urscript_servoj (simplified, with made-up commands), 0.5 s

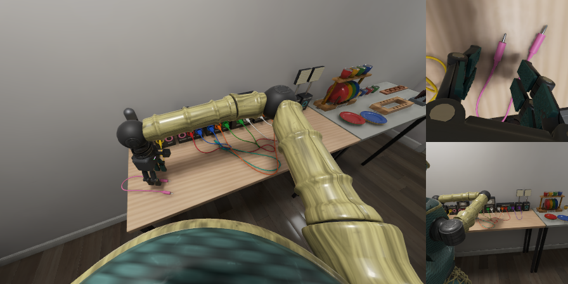R joints 95 0 88 114 -86 -87 -155, 427 265 891, 0 -3 -100, -100 2 0, 56. Torso joints 564. Base. Head 5 46. Camera 131 6 1414, 70 6 -72, 8 -100 0
servoj([1.6577, -0.0066, 1.5290, 1.9839, -1.4933, -1.5221, -2.7052])
rq_move(128)
set_torso([0.564])
set_base([0.000, 0.000, 0.0000])
set_head([0.0792, 0.7985])

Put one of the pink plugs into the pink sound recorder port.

servoj([1.6543, -0.0065, 1.5190, 1.9833, -1.5001, -1.5139, -2.7097])
rq_move(217)
set_base([0.000, 0.000, 0.0002])
